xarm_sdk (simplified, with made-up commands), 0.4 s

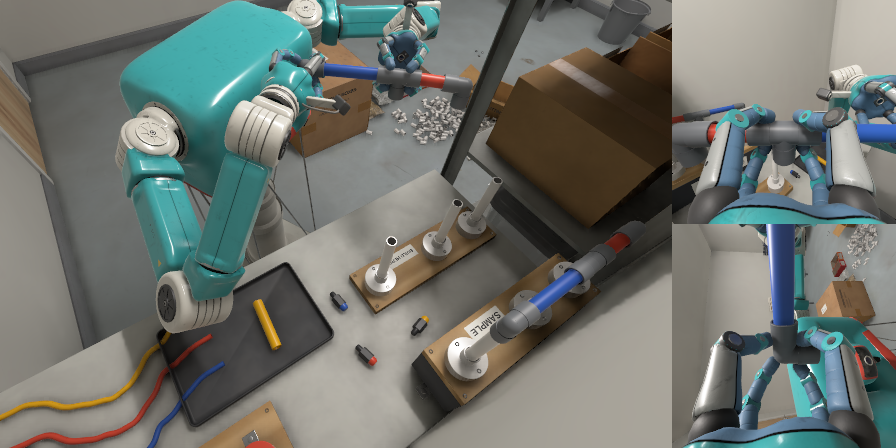R 285 -75 1223, -30 94 -17, -63 -33 -70, 34, tips 0 -23 122, 25 0 122, 0 24 122, -16 0 120. L 435 -13 1227, 33 -93 14, -71 -15 69, 33, tips 0 22 121, 22 0 122, 0 -24 121, -25 0 121. Base. Camera 606 -535 1580, -26 49 -83, 86 50 3
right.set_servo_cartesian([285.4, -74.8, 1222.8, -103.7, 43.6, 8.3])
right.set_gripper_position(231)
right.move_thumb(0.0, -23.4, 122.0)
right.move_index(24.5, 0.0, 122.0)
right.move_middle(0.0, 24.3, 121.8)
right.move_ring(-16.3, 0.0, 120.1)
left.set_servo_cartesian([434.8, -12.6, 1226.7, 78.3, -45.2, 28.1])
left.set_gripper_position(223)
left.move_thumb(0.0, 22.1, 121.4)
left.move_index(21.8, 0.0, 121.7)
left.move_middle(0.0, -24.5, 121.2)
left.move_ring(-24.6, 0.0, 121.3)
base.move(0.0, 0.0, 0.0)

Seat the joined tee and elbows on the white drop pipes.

right.set_servo_cartesian([290.3, -73.4, 1223.3, -103.6, 43.5, 8.3])
right.set_gripper_position(132)
right.move_thumb(1.0, -7.5, 114.1)
right.move_index(0.6, -2.0, 109.2)
right.move_middle(5.0, 4.3, 111.8)
right.move_ring(-9.1, -2.0, 116.3)
left.set_servo_cartesian([434.4, -12.7, 1227.0, 78.3, -45.3, 28.0])
left.set_gripper_position(123)
left.move_thumb(0.0, -0.9, 107.5)
left.move_index(-16.2, -8.0, 93.7)
left.move_middle(-1.0, 17.5, 87.2)
left.move_ring(16.4, -9.0, 89.2)
base.move(-0.1, 0.0, 0.0)
